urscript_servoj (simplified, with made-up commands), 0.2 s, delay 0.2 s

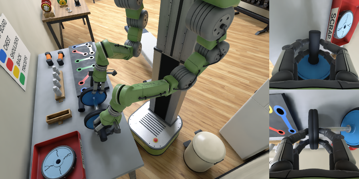R joints -19 -32 46 112 39 -141 1, 406 -155 131, 34 -16 -93, 42 91 0, 18, tips 18 -18 145, 18 16 146, -18 16 147, -18 -18 146. L joints -17 -31 64 74 156 93 -34, 518 45 82, 45 -21 -87, 80 -34 50, 23, tips 18 20 145, 18 -19 145, -18 -20 145, -18 20 145. Torso joints 743. Base. Camera 611 383 731, -45 -48 -75, -71 70 -3
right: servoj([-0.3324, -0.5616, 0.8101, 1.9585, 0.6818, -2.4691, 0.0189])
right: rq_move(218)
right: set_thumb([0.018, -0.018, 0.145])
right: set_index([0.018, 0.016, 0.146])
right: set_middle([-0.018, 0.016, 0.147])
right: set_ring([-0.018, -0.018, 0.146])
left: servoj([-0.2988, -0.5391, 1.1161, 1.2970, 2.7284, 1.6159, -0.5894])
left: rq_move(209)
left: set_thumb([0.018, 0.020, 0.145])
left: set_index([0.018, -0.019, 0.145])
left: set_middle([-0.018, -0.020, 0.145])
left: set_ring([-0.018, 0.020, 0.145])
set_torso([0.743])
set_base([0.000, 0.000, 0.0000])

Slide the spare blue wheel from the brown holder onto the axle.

right: servoj([-0.3719, -0.5368, 0.8176, 1.9186, 0.6740, -2.4701, 0.0473])
right: rq_move(248)
right: set_thumb([0.018, 0.022, 0.118])
right: set_index([0.018, -0.041, 0.094])
right: set_middle([-0.018, -0.041, 0.092])
right: set_ring([-0.018, 0.040, 0.097])
left: servoj([-0.2967, -0.5404, 1.1169, 1.2986, 2.7323, 1.6174, -0.5903])
left: rq_move(238)
left: set_thumb([0.019, -0.020, 0.119])
left: set_index([0.019, 0.035, 0.099])
left: set_middle([-0.017, 0.035, 0.100])
left: set_ring([-0.017, -0.035, 0.099])
